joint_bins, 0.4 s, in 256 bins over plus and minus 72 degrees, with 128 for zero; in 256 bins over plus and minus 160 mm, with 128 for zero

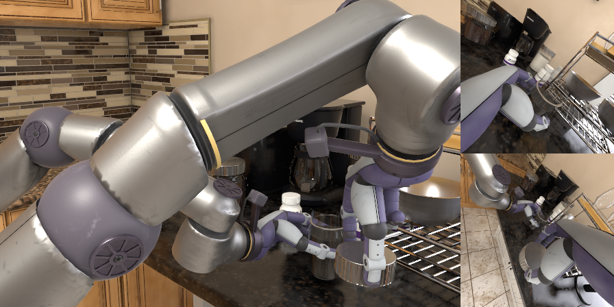R joints -4 43 24 11 94 -56, 599 -252 173, 1 0 -100, 50 86 0, 60, tips 16 13 137, 26 89 138, 5 89 138, -11 28 71. L joints -34 54 74 71 -54 9, 713 -34 79, 85 -41 -32, -44 -90 -1, 64, tips 15 -13 137, 26 -92 138, 5 -94 138, -15 -92 133. Camera 253 -624 413, 41 88 -23, 91 -42 0

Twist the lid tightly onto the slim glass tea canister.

124 127 135 126 122 131 109 128 128 128 128 128 128 128 128 128 128 128 128 131 111 164 90 145 158 120 129 128 128 128 128 128 128 128 128 128 128 128
